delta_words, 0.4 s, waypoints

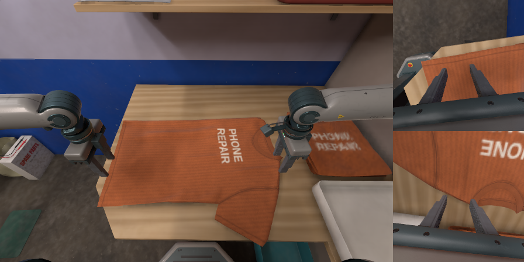R 294 533 307, 13 99 0, 0 0 100, 56. L -309 533 291, 0 100 0, 0 0 100, 56. Base. Head 0 50. Camera 1408, 0 77 64, 100 0 0

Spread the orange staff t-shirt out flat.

R down 56 away 4 tipaway 0 L left 5 down 60 away 2 tipaway 0 B500500500
